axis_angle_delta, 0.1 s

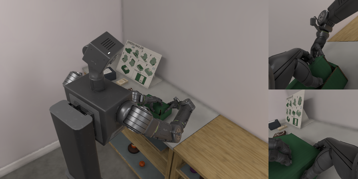R 588 -58 63, -37 66 -66, 92 35 -17, 81, tips 13 -11 103, 18 88 105, 3 90 106, -10 90 102, -24 88 86. L 518 -23 93, 31 -29 -90, -84 37 -41, 50, tips 12 -8 104, 18 -71 105, 3 -70 105, -10 -73 102, -23 -66 92. Base. Camera -428 -602 1053, 62 52 -59, 64 -77 0

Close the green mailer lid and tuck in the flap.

right position: 0.0 0.0 -0.5; rotation: 0.27 -0.96 -0.06 0.9; gripper: 7.1; thumb: -1.2 1.0 0.1; index: 0.0 0.1 0.0; ring: 0.0 0.0 0.0; little: 0.0 0.0 0.0
left position: -0.2 0.0 -0.4; rotation: 0.32 0.95 0.05 5.3; gripper: 3.7; thumb: 0.1 -0.4 0.0; index: 0.0 0.1 0.0; middle: 0.0 0.2 0.0; ring: 0.0 0.0 0.0; little: 0.0 0.0 0.0
